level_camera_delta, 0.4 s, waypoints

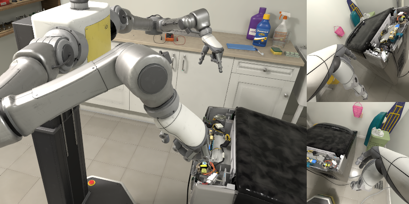R 79 383 458, -9 89 44, 89 27 -36, 53, tips 13 18 134, 26 89 135, 6 85 135, -11 43 71. L 297 482 1170, 0 100 0, -72 0 70, 74, tips 9 10 133, 16 -112 134, 6 -47 81, -11 -44 71. Base. Camera 700, 3 51 86, 100 -5 0

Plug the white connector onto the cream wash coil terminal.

R550528565521508514484t501507500i500489500m500491500r500500500 L500500500500500500501t500500500i500500501m500500500r500501500 B500500500
